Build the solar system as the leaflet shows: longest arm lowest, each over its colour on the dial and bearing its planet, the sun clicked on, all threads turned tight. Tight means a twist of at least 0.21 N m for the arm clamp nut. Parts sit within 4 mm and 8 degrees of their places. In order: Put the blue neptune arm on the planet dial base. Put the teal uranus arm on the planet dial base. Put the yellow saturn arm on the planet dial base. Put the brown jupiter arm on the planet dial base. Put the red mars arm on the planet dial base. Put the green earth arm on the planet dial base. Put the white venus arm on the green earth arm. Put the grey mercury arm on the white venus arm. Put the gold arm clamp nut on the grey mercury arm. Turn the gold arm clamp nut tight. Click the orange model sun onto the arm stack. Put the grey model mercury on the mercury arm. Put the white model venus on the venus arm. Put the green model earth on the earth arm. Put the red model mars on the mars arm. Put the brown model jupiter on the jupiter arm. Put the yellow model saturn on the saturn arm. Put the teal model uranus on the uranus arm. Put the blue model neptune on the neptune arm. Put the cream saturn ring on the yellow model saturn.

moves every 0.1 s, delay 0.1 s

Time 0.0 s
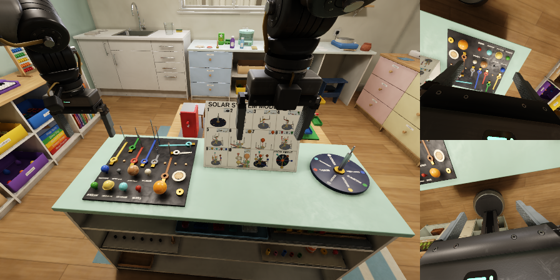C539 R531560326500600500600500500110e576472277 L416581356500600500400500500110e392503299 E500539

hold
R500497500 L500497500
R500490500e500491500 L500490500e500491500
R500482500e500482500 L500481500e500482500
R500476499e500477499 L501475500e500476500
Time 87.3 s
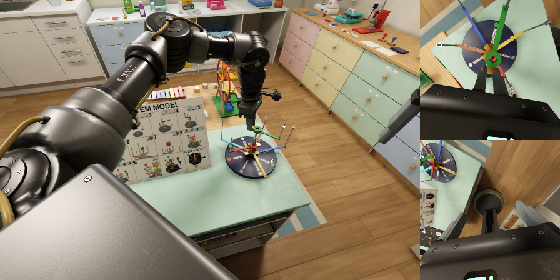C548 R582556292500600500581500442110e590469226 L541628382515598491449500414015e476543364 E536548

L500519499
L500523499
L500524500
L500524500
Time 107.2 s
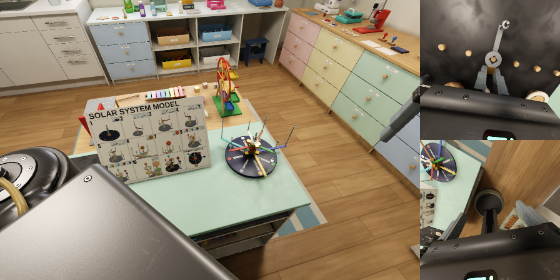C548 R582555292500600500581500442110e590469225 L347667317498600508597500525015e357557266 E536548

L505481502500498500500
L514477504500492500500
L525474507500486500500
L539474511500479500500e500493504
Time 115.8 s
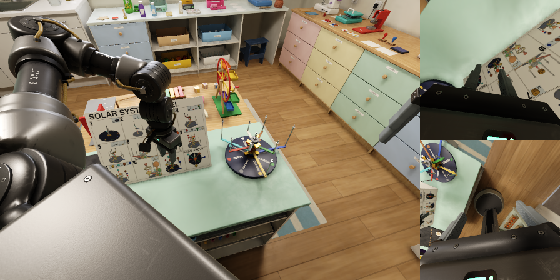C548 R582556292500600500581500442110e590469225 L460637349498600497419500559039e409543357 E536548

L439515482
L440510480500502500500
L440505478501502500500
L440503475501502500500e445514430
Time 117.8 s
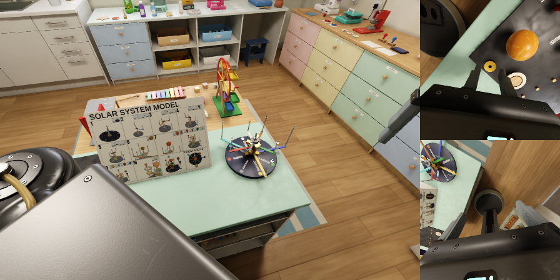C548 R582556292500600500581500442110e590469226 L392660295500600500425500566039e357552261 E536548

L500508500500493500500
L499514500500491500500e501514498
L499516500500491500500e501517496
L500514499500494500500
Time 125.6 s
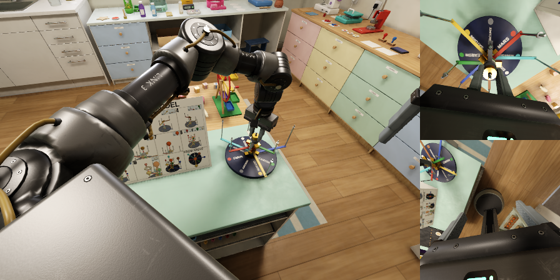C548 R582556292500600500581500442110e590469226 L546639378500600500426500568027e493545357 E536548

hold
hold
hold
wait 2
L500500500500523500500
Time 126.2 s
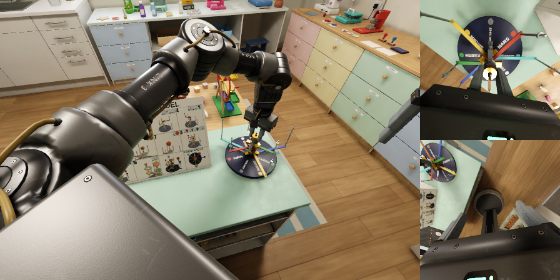C548 R582556292500600500581500442110e590469226 L546639378500600500426500568027e493545357 E536548

L500500500500545500500
L500500500500556500500
L500500500500556500500e502493498
L500500500500556500500e501497499
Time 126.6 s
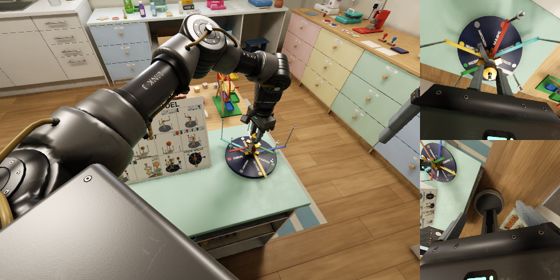C548 R582556292500600500581500442110e590469226 L546639378500600500469500595027e494543357 E536548

L500500500500557500500e499503501
L500500499500556500500
L500500499500556500500e500499500
L500500499500556500500e500500500
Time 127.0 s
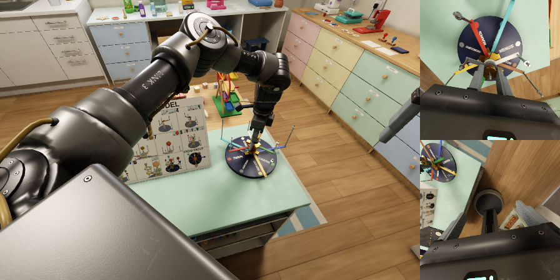C548 R582556292500600500581500442110e590469225 L546638378500600500547500588027e494542356 E536548

L500500499500556500500e499502501
L500500499500557500500e500500500
L499500498500557500500e500500500
L499500498500557500500e500501500
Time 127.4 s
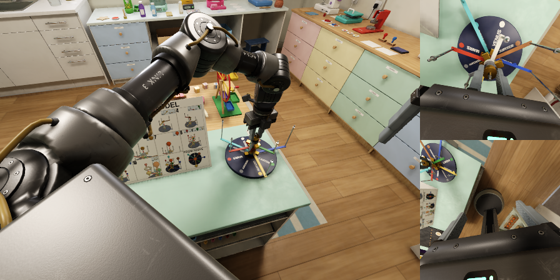C548 R582556292500600500581500442110e590469225 L546639378500600500596500528027e494542356 E536548

L499500498500557501500e501503500
L499500498500556501500
L499500498499556500500e500499500
L498500498499557501500e500501500
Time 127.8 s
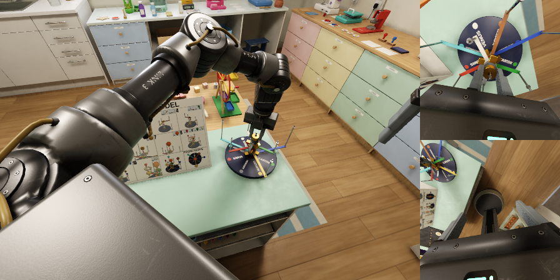C548 R582556292500600500581500442110e590469225 L546639378500600501586500449027e494542356 E536548

L498500499500556501500e500501500
L498500499500556501500e500500500
L498500499500557501500e500500500
L498500499500556501500e500501500
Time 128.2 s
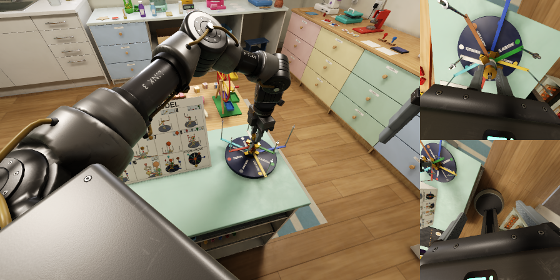C548 R582556292500600500581500442110e590469225 L546639378500600500522500402027e494542356 E536548

L498500499500556501500
L498500500500556501500e500500500
L498500500500556501500
L498500500500556501500
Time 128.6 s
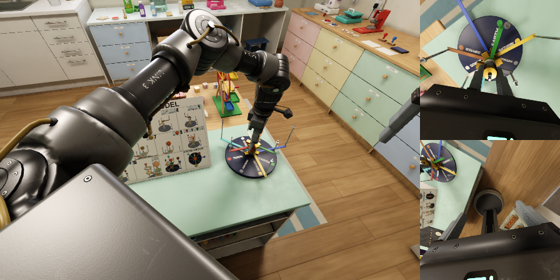C548 R582556292500600500581500442110e590469225 L546639378500600500445501417027e494541356 E536548

L498500500500553501500
L498500500500534501500
L498500500500514501500
hold
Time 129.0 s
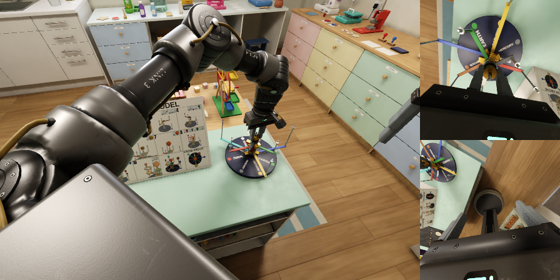C548 R582556292500600500581500442110e590469226 L546639378500600500405500470027e496538355 E536548

hold
L499500500500499500510
hold
hold
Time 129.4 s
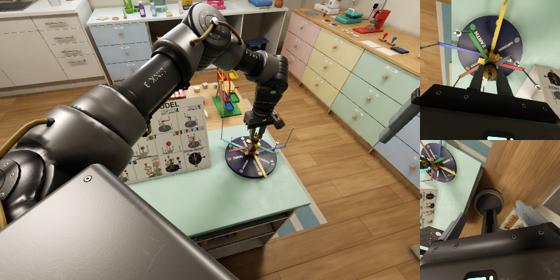C548 R582556292500600500581500442110e590469226 L546639378501600500404501473027e495538355 E536548

hold
L500500500500496501500
L500500500500478500500
L500500500500458500500
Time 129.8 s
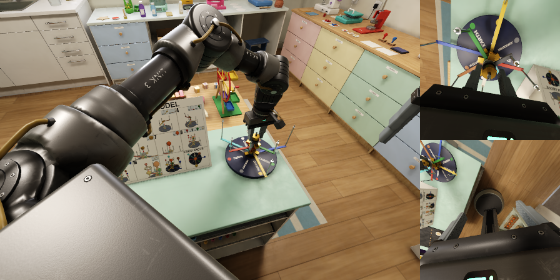C548 R582556292500600500581500442110e590469226 L546639378500600500405500468037e496538355 E536548

L499500501500448500500
L500500500500446500500
L500500500500445500500
L500500500500446500500
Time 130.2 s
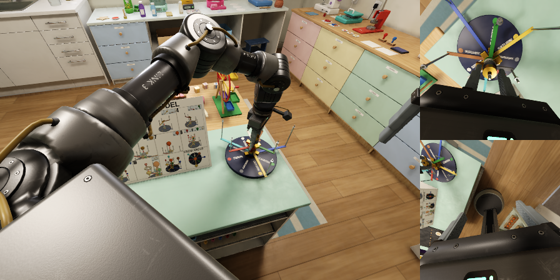C548 R582556292500600500581500442110e590469225 L546639378500600500452500412037e494543357 E536548

L500500500500446500500
L500500500500445500500
L500500500500445501500
L500500500501446501500e501504501
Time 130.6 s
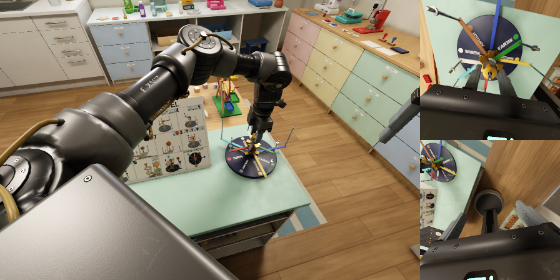C548 R582556292500600500581500442110e590469226 L546639378500600500528500404037e492548358 E536548

L500500499501446500500e499499501
L500499499500446500500e499499501
L500500499500446500500e500499501
L500500500500445500500e501498499
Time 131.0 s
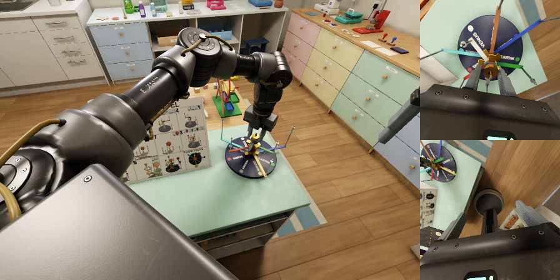C548 R582556292500600500581500442110e590469226 L546639378500600500587500451037e492549358 E536548

L500500500500445500500
L500500500500445500500e500501500
L500500500500445500500e500500500
L500499500500446500500e500498500
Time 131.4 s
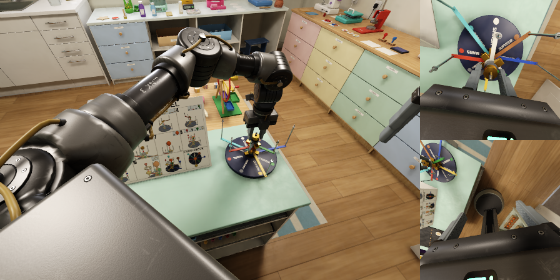C548 R582556292500600500581500442110e590469225 L546639378500600500596500527037e492550358 E536548

L500500499500445500500e500498500
L500500500500445500500
L500500500500446500500e500500500
L499501500500445500500e500499499
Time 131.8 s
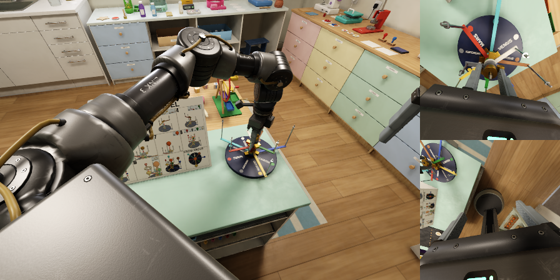C548 R582556292500600500581500442110e590469226 L546639378500600500548500588037e492549358 E536548

L500499500500445500500e502498499
Re499501499 L500500499500445500500e501499499
L501500500500445500500
L499501500500446500500e499501500
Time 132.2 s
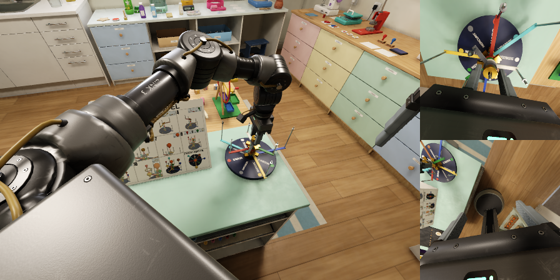C548 R582558292500600500581500442110e591468226 L546640378500600500473500596037e492550358 E536548

L500498501500445500500
L499499500500449500500e500499501
Re499503499 L500500499500467500500
hold
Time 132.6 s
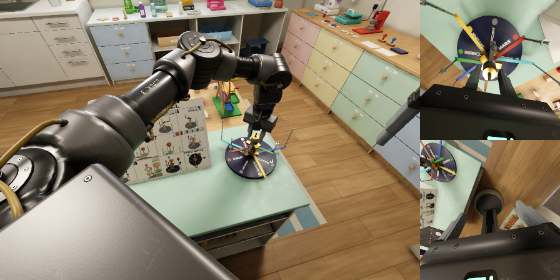C548 R582558292500600500581500442110e591469226 L546640378500600500415500553037e492552358 E536548

Le500500500
L500498500500500500479
hold
hold
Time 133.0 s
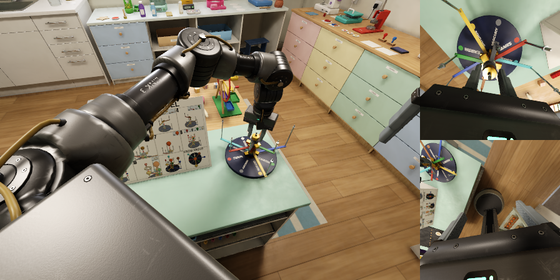C548 R582556292500600500581500442110e590469226 L546639378500600500412500548031e492550358 E536548

hold
L500500500500504500500
L500500500500523500500
L500500500500543500500
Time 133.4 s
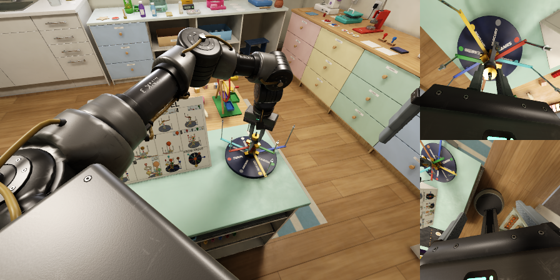C548 R582556292500600500581500442110e590469226 L546639378500600500415500553027e492549358 E536548

L500500500500553500500e504486497
L500500500500556500500
L500501500500556500500
L500500500500556500500
